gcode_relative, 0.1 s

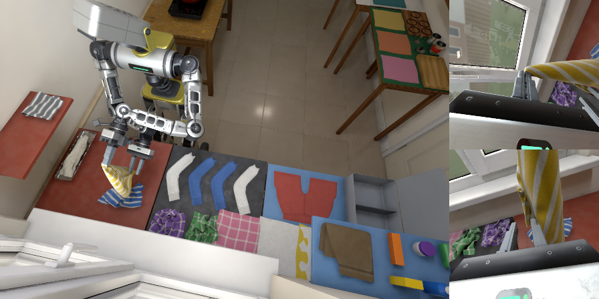R 530 69 999, 93 -5 -37, -6 -100 0, 27. L 568 41 1185, 94 -6 -34, -34 -1 -94, 2. Base. Camera 779 552 1980, -43 -9 -90, -24 97 2

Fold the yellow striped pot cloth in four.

T1 G91 G1 X6.2 Y-0.2 Z-2.6 A0.0 B0.0 C-0.3 S27.4
T2 G91 G1 X0.0 Y0.0 Z0.0 A0.0 B0.0 C0.0 S0.0
